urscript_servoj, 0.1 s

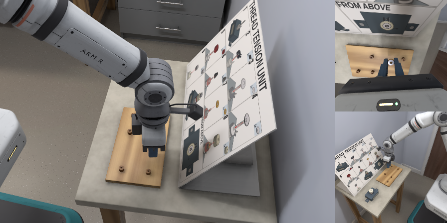R joints -18 25 108 0 46 2, 537 155 56, 0 1 -100, 27 -96 -1, 17. Torso joints 453. Camera 630 -259 718, -10 62 -78, 98 21 5
servoj([-0.3134, 0.4445, 1.8870, 0.0064, 0.8041, 0.0388])
rq_move(216)
set_torso([0.453])

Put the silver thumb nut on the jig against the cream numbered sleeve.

servoj([-0.3798, 0.4205, 1.8586, -0.0015, 0.8545, -0.3221])
rq_move(255)
